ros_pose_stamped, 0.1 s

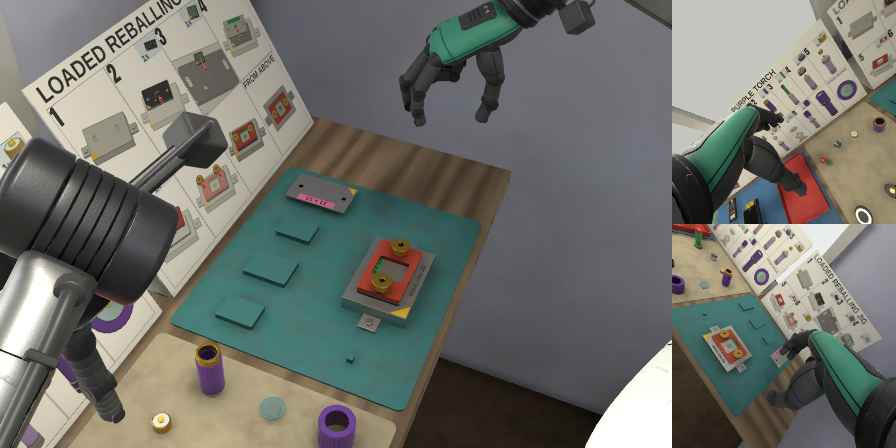R 435 -519 1025, 0 0 -100, 86 51 0, 60, tips 15 9 124, 24 84 125, 6 85 125, -10 41 65, -21 39 60. L 521 26 1102, 0 0 -100, -100 0 0, 96, tips 15 12 123, 21 -106 124, 4 -106 125, -13 -107 122, -28 -104 102. Base. Camera 219 187 1508, 34 -65 -68, -87 -48 3
right_pose: {position: {x: 0.4347, y: -0.5185, z: 1.0246}, orientation: {x: 0.496, y: 0.868, z: -0.001, w: 0.003}}
right_gripper: {position: 0.0603}
right_thumb: {thumb_x: 0.0152, thumb_y: 0.0092, thumb_z: 0.1241}
right_index: {index_x: 0.0238, index_y: 0.0845, index_z: 0.1251}
right_middle: {middle_x: 0.0059, middle_y: 0.0845, middle_z: 0.1249}
right_ring: {ring_x: -0.0099, ring_y: 0.0407, ring_z: 0.0655}
right_little: {little_x: -0.0211, little_y: 0.0389, little_z: 0.0599}
left_pose: {position: {x: 0.5211, y: 0.0257, z: 1.1025}, orientation: {x: 0.707, y: -0.707, z: 0.000, w: 0.000}}
left_gripper: {position: 0.0960}
left_thumb: {thumb_x: 0.0151, thumb_y: 0.0120, thumb_z: 0.1231}
left_index: {index_x: 0.0211, index_y: -0.1057, index_z: 0.1242}
left_middle: {middle_x: 0.0040, middle_y: -0.1062, middle_z: 0.1253}
left_ring: {ring_x: -0.0125, ring_y: -0.1069, ring_z: 0.1216}
left_little: {little_x: -0.0281, little_y: -0.1044, little_z: 0.1022}
base: {forward: 0.0000, left: 0.0000, turn_left: 0.000}

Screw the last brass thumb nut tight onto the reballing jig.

finished: true
